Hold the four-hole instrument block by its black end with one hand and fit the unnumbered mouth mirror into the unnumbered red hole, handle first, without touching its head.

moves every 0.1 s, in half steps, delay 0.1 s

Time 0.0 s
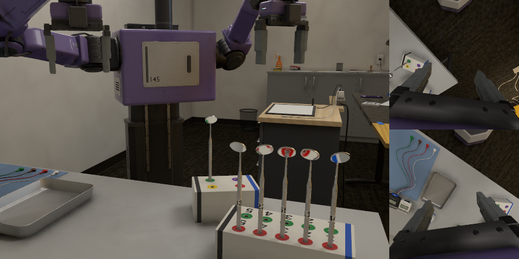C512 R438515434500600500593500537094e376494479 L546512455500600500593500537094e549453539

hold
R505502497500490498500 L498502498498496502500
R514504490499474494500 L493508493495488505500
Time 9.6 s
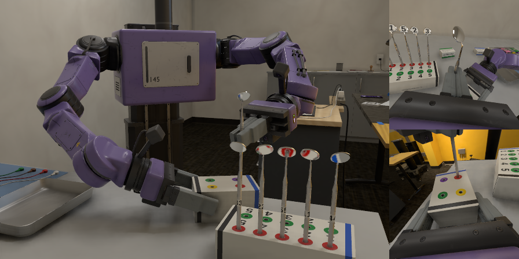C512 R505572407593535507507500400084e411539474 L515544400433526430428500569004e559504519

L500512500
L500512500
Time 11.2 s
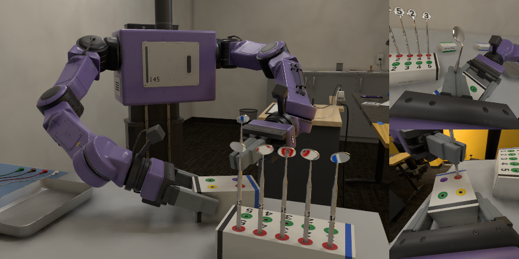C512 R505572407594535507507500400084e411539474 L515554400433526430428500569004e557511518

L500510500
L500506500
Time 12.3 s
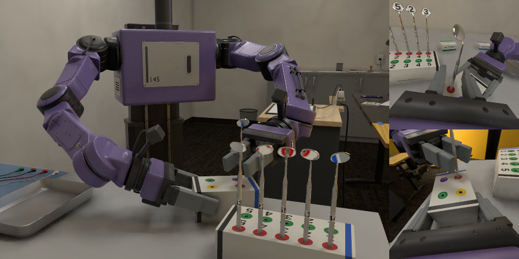C512 R505572407594535507507500400093e411539474 L515555400433526430428500569035e557512518

R498498500 L534486536
R490494498 L546480551500500500515
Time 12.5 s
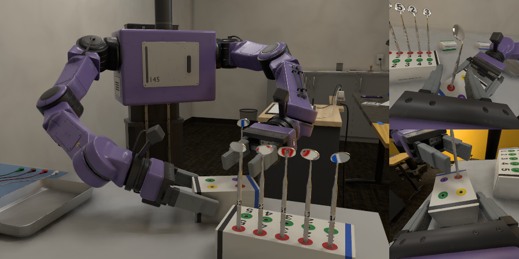C512 R505572407594535507507500400094e411539474 L516555402433526430428500569050e559511519

R472488497 L555476560
R450480495 L555476560500500500510
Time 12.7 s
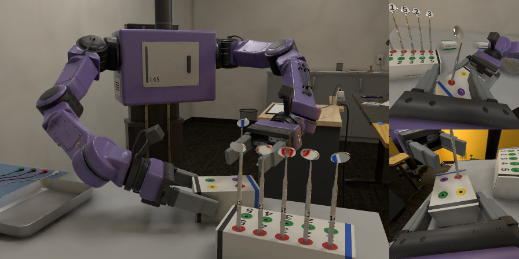C512 R505572407594535507507500400094e411539474 L520554406434526430427500569065e566508522

R428472494 L549478555500502500500
R420470492 L537484545500502500505
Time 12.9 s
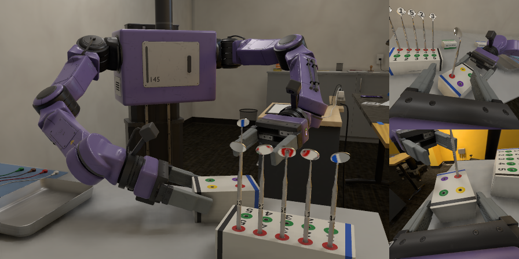C512 R501571407593535507507500400094e407539474 L526551411434526429427500568075e573505526

R430474494 L527488533
R452482498 L517494519
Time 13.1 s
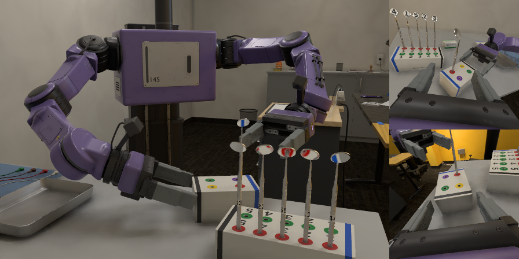C512 R494568406593535507507500400094e402538475 L529550415434526430427500569080e577502530

L509498510
R492496501 L504500503
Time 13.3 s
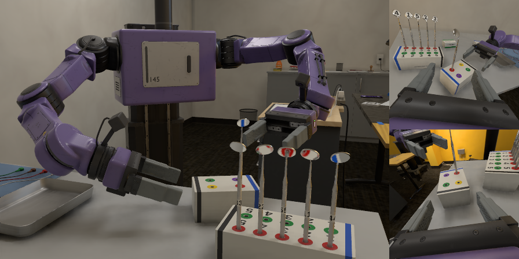C512 R489566406594535506507500400094e398537475 L531549417434526430427500569080e579501532

hold
hold
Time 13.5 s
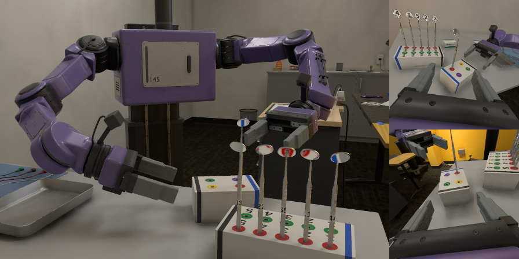C512 R488566406594535507507500400094e397537475 L532549418433526430428500569080e580501532

R500500500
hold
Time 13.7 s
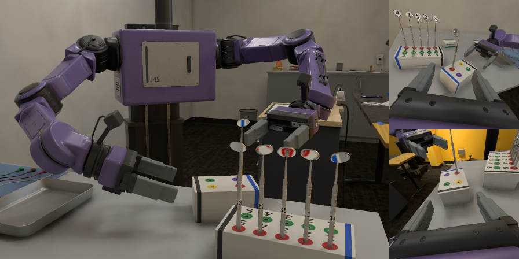C512 R488565406594535507507500400094e397537475 L532549418433526430428500569080e580501532

hold
hold
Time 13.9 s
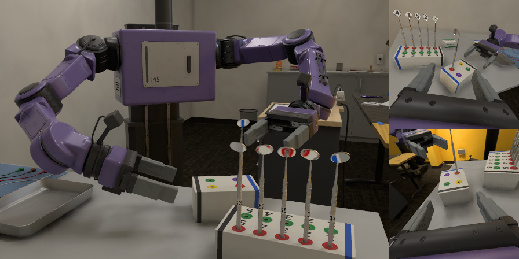C512 R488565406594535507507500400094e397537475 L532549418433526430428500569080e580501532

hold
hold
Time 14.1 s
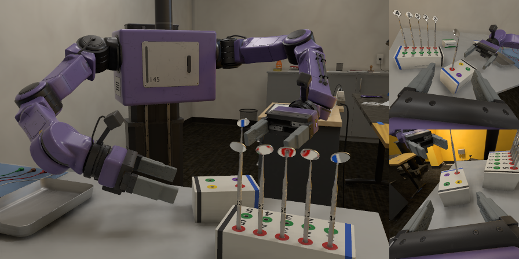C512 R488566406594535507507500400094e397537475 L532549418433526430428500569080e580501532

hold
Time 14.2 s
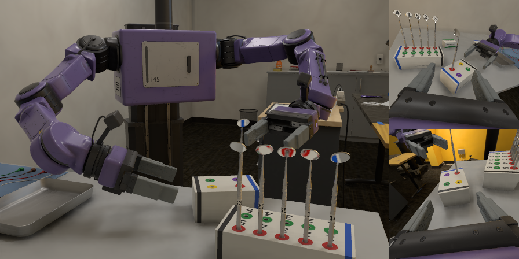C512 R488566406594535507507500400094e397537475 L532549418433526430428500569080e580501532

hold
hold
hold
R500500500
done
